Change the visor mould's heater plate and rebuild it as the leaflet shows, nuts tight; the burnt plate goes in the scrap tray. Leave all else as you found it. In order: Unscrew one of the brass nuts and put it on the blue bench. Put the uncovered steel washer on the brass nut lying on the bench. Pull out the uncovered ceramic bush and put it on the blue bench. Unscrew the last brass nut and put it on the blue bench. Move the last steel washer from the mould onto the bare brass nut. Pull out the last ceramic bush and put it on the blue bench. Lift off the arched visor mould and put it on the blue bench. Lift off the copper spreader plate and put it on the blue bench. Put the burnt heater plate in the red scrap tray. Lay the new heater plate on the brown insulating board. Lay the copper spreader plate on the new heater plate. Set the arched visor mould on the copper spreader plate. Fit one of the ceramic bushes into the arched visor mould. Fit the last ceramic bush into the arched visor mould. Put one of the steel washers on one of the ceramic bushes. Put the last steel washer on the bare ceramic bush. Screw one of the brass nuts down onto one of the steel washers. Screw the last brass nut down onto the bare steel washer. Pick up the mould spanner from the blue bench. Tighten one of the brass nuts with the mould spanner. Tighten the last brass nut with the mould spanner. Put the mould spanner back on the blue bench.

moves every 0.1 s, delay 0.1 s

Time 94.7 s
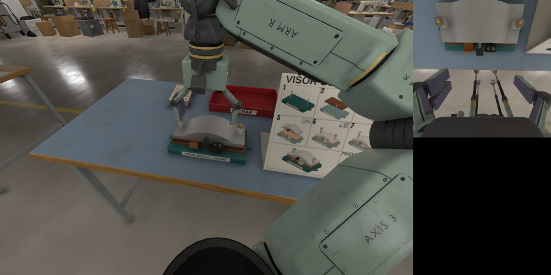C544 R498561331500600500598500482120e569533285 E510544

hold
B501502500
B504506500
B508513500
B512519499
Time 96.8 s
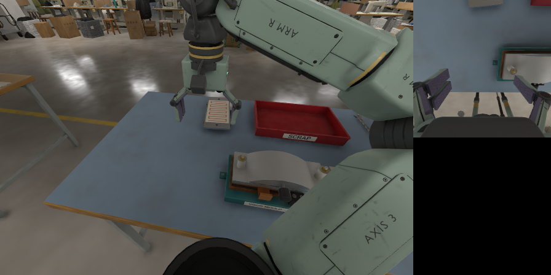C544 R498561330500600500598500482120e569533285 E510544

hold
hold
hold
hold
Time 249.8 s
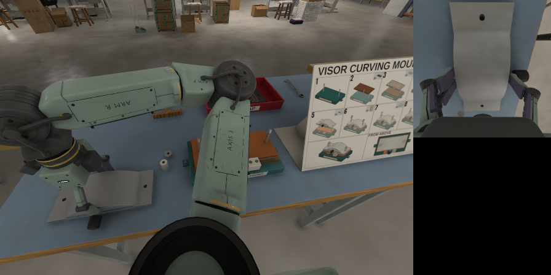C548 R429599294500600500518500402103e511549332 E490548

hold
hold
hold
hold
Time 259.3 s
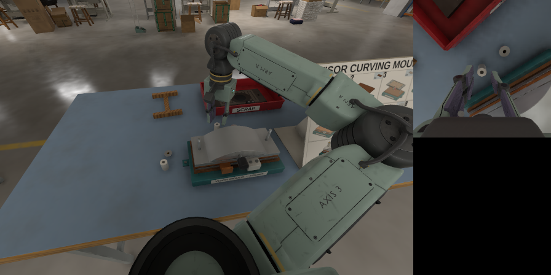C548 R508593357500600500588500453036e569550293 E490548

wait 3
R500506500
R500513499
R500517499
R501515500
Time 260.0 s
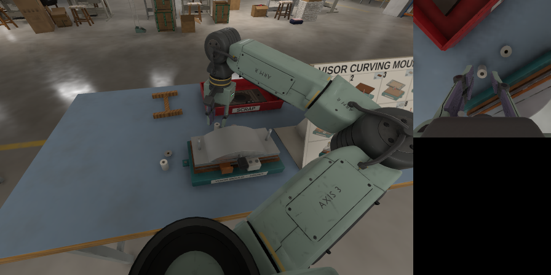C548 R508597357500600500588500453036e569551293 E490548

R500509500
hold
hold
R500500500500500500474
hold
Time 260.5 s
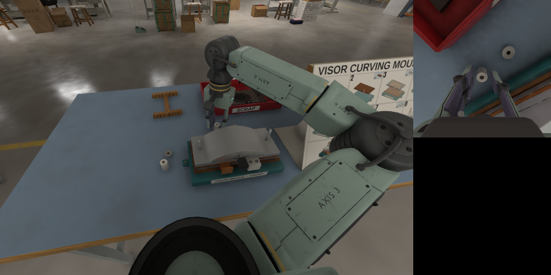C548 R508600357500600500588500453036e570553293 E490548

hold
hold
hold
hold
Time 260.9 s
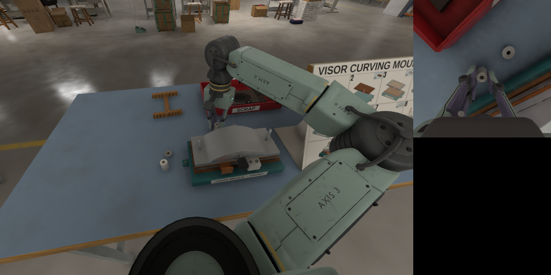C548 R508600357500600500588500453022e570553293 E490548

hold
hold
R500498500
R501493500
R502478500
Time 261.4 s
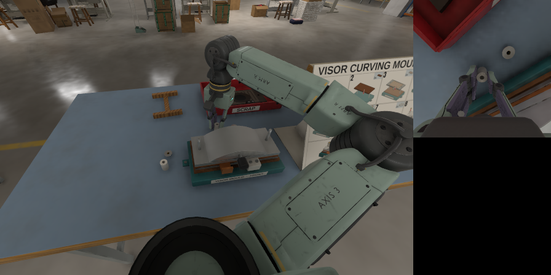C548 R508600357500600500588500453020e570553293 E490548

R503462498
R508449494
R516446488
R526448481
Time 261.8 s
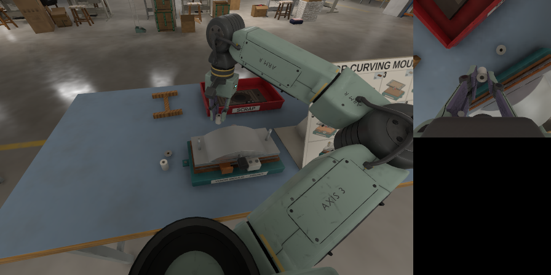C548 R509589357500600500588500453020e569547291 E490548

R534456475
R542468470
R547479466e515493453
R550489464e514492444
